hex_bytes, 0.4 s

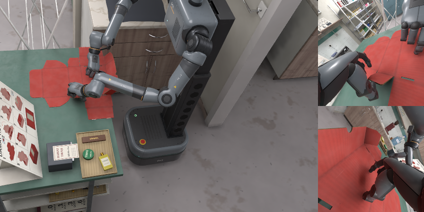R -90 1559 1310, -30 95 -13, 25 -5 -97, 42, tips 14 8 124, 27 88 125, 6 44 74, -13 40 65. L -144 1523 1127, -10 99 8, 86 13 -49, 28, tips 16 -16 107, 27 -76 109, 6 -44 75, -13 -40 67. Base. Camera 1580, 16 79 59, 98 -20 0

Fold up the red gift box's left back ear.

8017FB8078008008007C58008008008008008008008008008008008009BF63685383E9765D3B918107F77F78008008008008008008008008008008007FB
